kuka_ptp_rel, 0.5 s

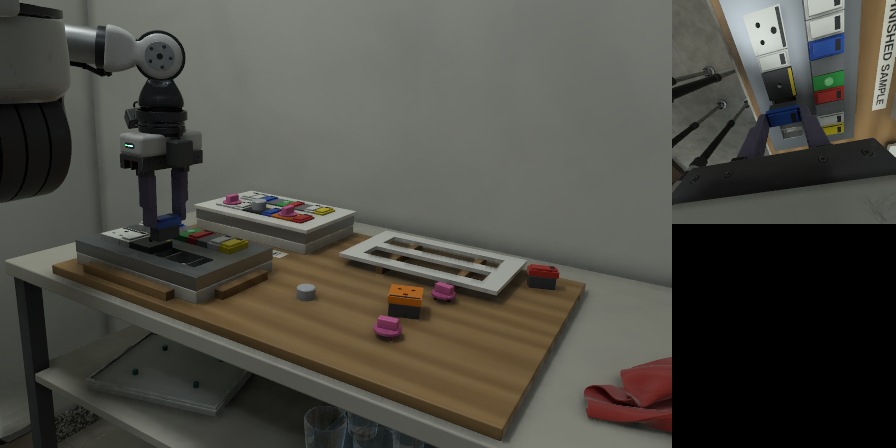R joints -102 106 83 135 74 84 -131, 520 180 113, 0 0 -100, 99 16 -1, 44. Torso joints 634. Base. Camera 70 -532 339, 73 62 -27, 66 -75 5

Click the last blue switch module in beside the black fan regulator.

PTP_REL {A1 0.07, A2 -0.28, A3 0.79, A4 0.12, A5 0.76, A6 -0.38, A7 -0.06}
GRIP(33.6)
